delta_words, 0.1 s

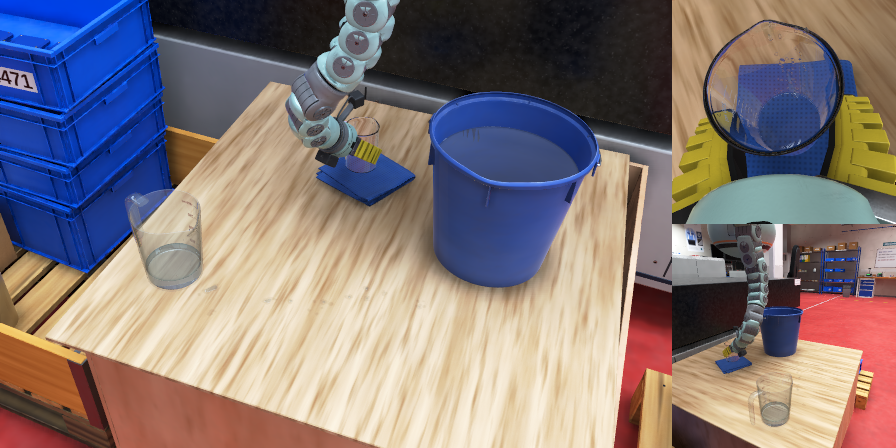R 64 806 1183, 50 64 58, 76 -1 -65, 60. Camera 1444, 2 65 76, 100 -2 0

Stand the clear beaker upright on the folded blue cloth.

R right 1 down 12 near 1 tipaway 0 close 10
